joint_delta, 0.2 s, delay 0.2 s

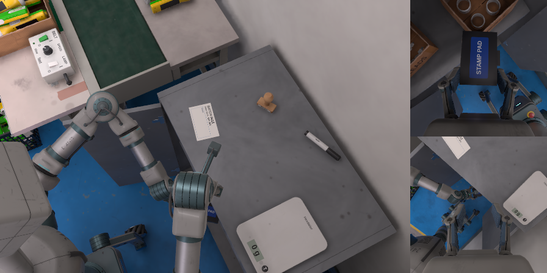R joints 140 12 -77 62 -69 102 14, 567 -3 645, 19 26 -95, 71 -70 -5, 56. L joints 121 29 -126 115 -119 43 64, 541 52 189, 37 -28 -89, -60 -80 0, 72. Torso joints 147. Base. Camera 493 -246 1554, 13 37 -92, 91 -41 -3

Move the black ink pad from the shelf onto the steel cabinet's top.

R493517479569488443709472 L631558515609662469300490 T498 B500500500
